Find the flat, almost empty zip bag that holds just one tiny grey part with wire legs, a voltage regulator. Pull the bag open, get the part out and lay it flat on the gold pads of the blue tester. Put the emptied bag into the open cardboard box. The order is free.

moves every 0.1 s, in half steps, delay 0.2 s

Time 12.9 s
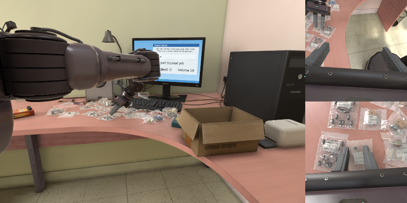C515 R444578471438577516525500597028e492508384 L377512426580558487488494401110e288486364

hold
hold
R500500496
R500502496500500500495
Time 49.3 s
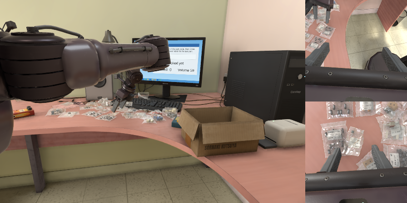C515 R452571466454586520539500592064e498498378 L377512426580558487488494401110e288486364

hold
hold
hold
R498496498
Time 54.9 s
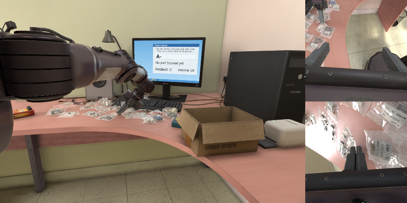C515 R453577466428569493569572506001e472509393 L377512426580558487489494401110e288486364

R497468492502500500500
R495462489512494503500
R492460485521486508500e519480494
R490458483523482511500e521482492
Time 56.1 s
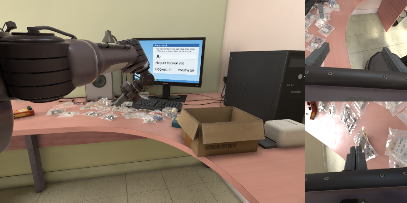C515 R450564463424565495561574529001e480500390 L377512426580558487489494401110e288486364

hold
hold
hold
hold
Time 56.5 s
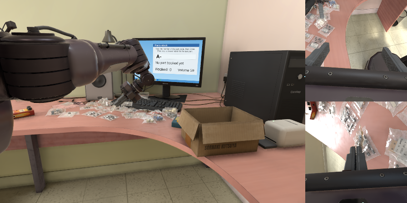C515 R450564463424565495561574529001e480500390 L377512426580558487488494401110e288486364

hold
hold
hold
hold
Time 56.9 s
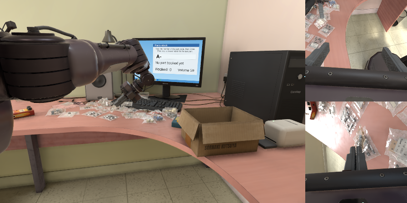C515 R450564463424565495561574529001e480500390 L377512426580558487489494401110e288486364

hold
hold
hold
hold
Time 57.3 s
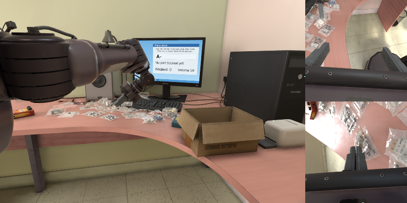C515 R450564463424565495561574529001e480500390 L377512426580558487489494401110e288486364

hold
hold
hold
hold
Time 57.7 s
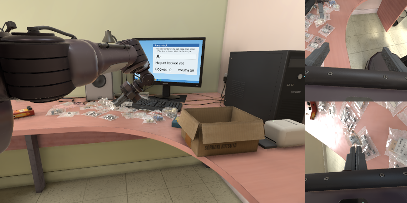C515 R450564463424565495561574529000e480500390 L377512426580558487489494401110e288486364

hold
hold
hold
hold
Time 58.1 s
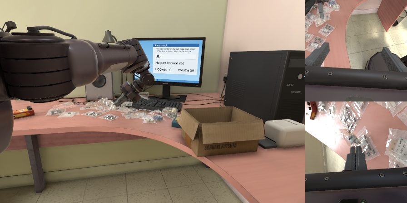C515 R450564463424565495561574529000e480500390 L377512426580558487489494401110e288486364

hold
hold
hold
hold
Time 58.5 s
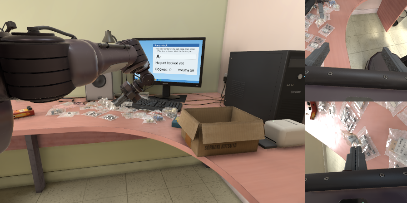C515 R450564463424565495561574529000e480500390 L377512426580558487489494401110e288486364

hold
hold
hold
hold
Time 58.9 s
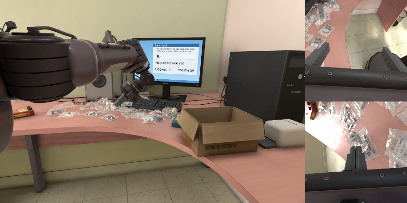C515 R450564463424564495561574529000e480500390 L377512426580558487489494401110e288486364

hold
hold
hold
hold
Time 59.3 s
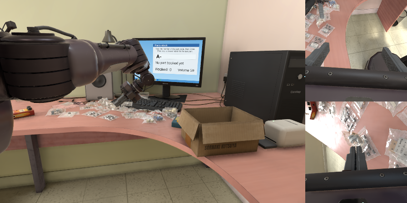C515 R450564463424564495561574529001e480500390 L377512426580558487489494401110e288486364

R481494486511490505500e521500490 L501512506502502500460
R466488478523480509500e542498481 L502524514502502500460
R462482478527478511500e539502478 L502530516502502502460
R460482477527478511500e530508483 L502530516502502502500
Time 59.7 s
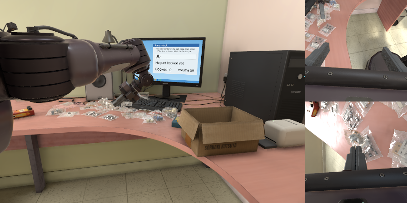C515 R446562461421562495554572543000e486500387 L377516428580559487487495401110e289486365

R460484475527478509500e522512486 L502528516502504502460
R460486475527476509500e517508492 L502528518502504502460
R458488477527476511500 L502528518502502502460
R456488477527476511500 L502530516502502500460
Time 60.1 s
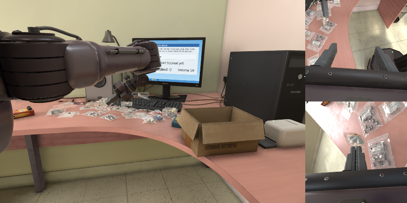C515 R437559456418556493538564566000e493501383 L378522433579560485485496401057e293486368

R456490479527476511500 L502530516504502500500
R454492479527478511500 L502530516502502502500
R454494481527480511500 L500528518502502502500
R452498481527480511500 L502528518502502502500
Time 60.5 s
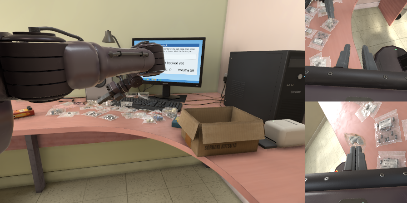C515 R427557452415551489520551584000e496503381 L378529437578561485483497402024e297487371

R448500480529480513500 L502528516502502502500
R447502484529480513500 L502528516504502500500
R447504484527480513500 L502528516504504500500
R445504484527480513500 L500530518
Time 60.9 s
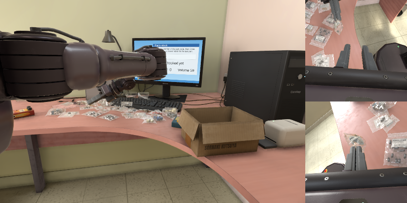C515 R416558449412545486502532595000e497506380 L379536442577562484481499402024e301488375

R446504482529480513500 L502530518502502502500
R445504484529480511500 L502528516502502502500
R446506482529480511500 L502528516502502502500
R449504484527482513500 L500526514502502502500
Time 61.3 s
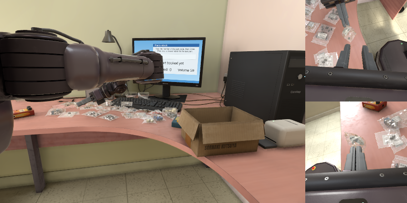C515 R405559446410540482486513598000e494509382 L380542446576563483479499402024e308489378

R471502491515490508500 L501514508
R491500495
hold
R500498496500500500500 L498500496
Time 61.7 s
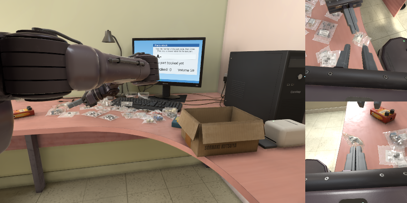C515 R398560444410537479477500597000e491511384 L380546448575564483478500402024e311490380

hold
hold
R500498500 L499498494
R500498500
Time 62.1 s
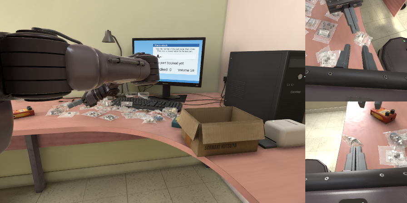C515 R399560444410537479477500597000e491511384 L380546448575564483478500402024e311490380

hold
R498500498
hold
hold
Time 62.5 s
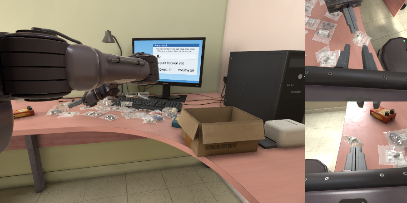C515 R399560444410537479477500597000e491511384 L380546448575564483478500402024e311490380

hold
hold
hold
hold
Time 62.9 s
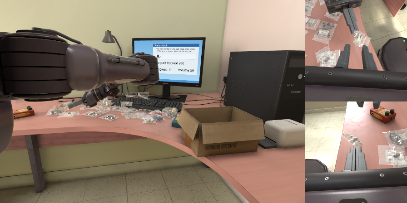C515 R399560444410537479477500597000e491511384 L380546448575564483478500402024e311490380

hold
hold
hold
hold
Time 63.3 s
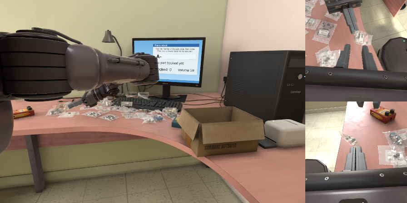C515 R399560444410537479477500597000e491511384 L380546448575564483478500402024e311490380

hold
hold
hold
hold
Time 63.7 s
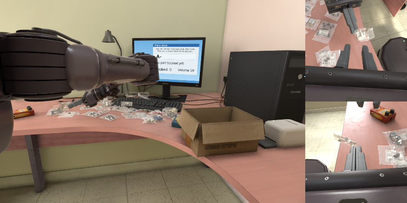C515 R399560444410537479477500597000e491511384 L380546448575564483478500402024e311490380

hold
hold
hold
hold
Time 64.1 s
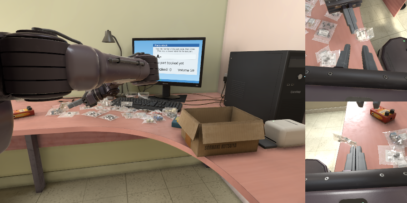C515 R399560444410537479477500597000e491511384 L380546448575564483478500402024e311490380

hold
hold
hold
hold
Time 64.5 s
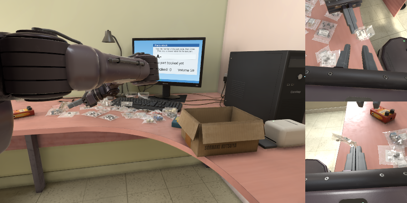C515 R399560444410537479477500597000e491511384 L380546448575564483478500402024e311490380

hold
hold
hold
hold
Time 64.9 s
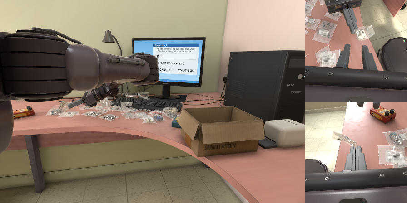C515 R399560444410537479477500597000e491511384 L380546448575564483478500402024e311490380

hold
hold
hold
hold
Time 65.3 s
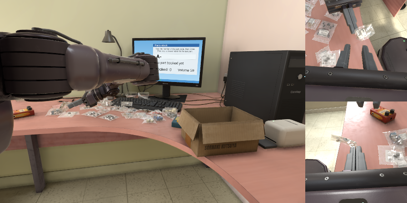C515 R399560444410537479477500597000e491511384 L380546448575564483478500402024e311490380

hold
hold
hold
hold
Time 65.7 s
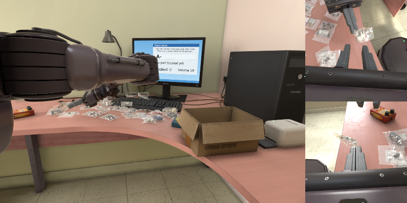C515 R399560444410537479477500597000e491511384 L380546448575564483478500402024e311490380

hold
hold
hold
hold
